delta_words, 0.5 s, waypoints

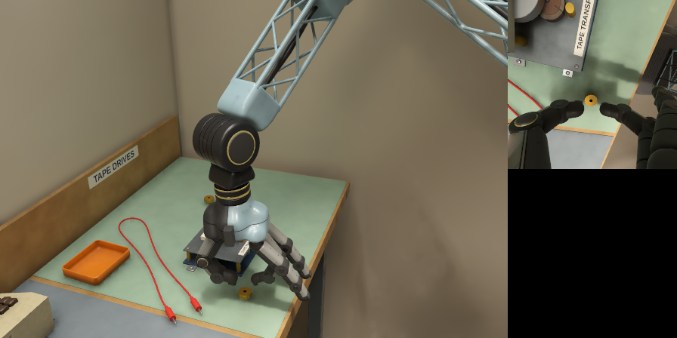R -27 576 720, 8 100 -1, 98 -8 -16, 24, tips 0 -25 158, 30 107 170, 0 22 161, -30 108 169. Camera 610, -1 43 90, 100 2 0

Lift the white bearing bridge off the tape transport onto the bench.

R left 29 up 80 away 76 cw 6 tipleft 2 open 1t500500500i500517488m500501500r500516488
